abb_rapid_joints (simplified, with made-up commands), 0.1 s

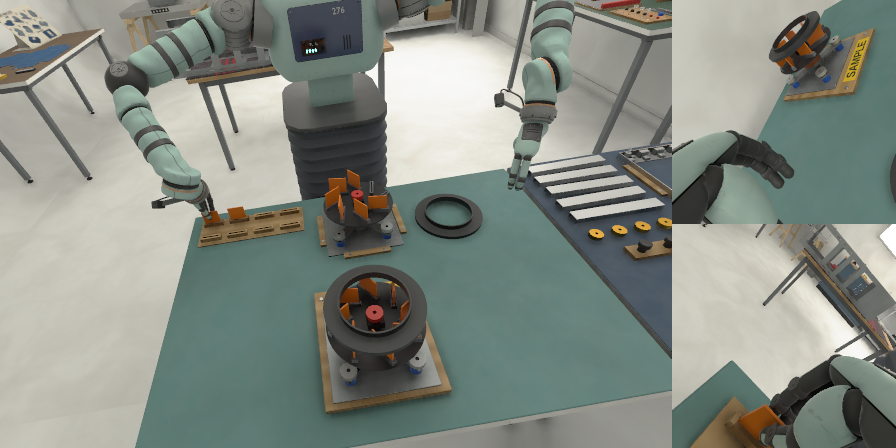R joints 50 72 -78 91 134 -108 -118, 314 -400 46, 0 0 -100, -100 1 0, 1, tips 13 31 105, 20 45 106, 6 45 106. L joints 98 75 -125 94 -64 16 162, 530 330 174, 0 0 -100, -87 50 0, 46, tips 13 -10 104, 20 -68 105, 6 -69 105. Torso joints 315. Base. Camera 1099 -88 644, -74 3 -67, 13 99 -10
T_ROB_R: MoveAbsJ [50.3,72.0,-78.3,91.3,133.9,-108.2,-117.8], v10, fine, tool0;
T_ROB_R: g_MoveTo 1.0;
T_ROB_R: Set_thumb [12.9,31.4,105.0];
T_ROB_R: Set_index [20.2,45.3,105.5];
T_ROB_R: Set_middle [5.7,44.7,106.1];
T_ROB_L: MoveAbsJ [98.4,75.1,-124.9,94.0,-64.4,16.2,161.9], v10, fine, tool0;
T_ROB_L: g_MoveTo 46.1;
T_ROB_L: Set_thumb [13.1,-10.0,104.2];
T_ROB_L: Set_index [19.8,-68.2,105.2];
T_ROB_L: Set_middle [5.6,-69.0,105.3];
Set_torso [315.4];
Set_base [0.0,0.0,0.0];

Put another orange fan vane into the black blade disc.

T_ROB_R: g_MoveTo 0.0;
T_ROB_R: Set_thumb [13.4,40.4,102.4];
T_ROB_R: Set_index [19.2,43.8,104.5];
T_ROB_R: Set_middle [4.7,39.2,104.1];
T_ROB_L: g_MoveTo 46.2;
T_ROB_L: Set_thumb [13.7,-9.8,104.2];
T_ROB_L: Set_index [19.8,-68.8,105.0];
T_ROB_L: Set_middle [5.4,-69.4,104.9];
Set_base [0.0,-0.1,0.0];
